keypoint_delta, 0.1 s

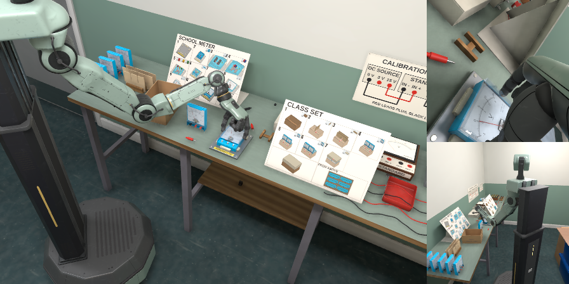R 124 1096 1240, -10 97 -22, 87 -2 -49, 62, tips 16 0 148, 17 108 150, 8 55 76, -13 51 68. Base. Camera 1947, 2 68 73, 100 -2 0

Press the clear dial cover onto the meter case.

R499516499511499491485501507t503521501i503480500m500500500r500500500 B500500500
